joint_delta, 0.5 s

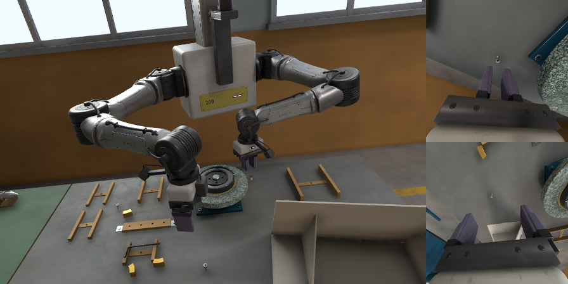R joints 94 45 -91 83 93 -92 -23, 600 -300 180, 0 0 -100, -88 47 0, 83. L joints 90 13 -105 121 83 -77 -66, 341 -20 61, 0 1 -100, 9 -100 -1, 20. Torso joints 281. Base. Camera 1073 -371 627, -83 26 -49, 34 94 -9

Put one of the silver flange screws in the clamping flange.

R500500500502498501500500 L495499493497492506502500 B500500500
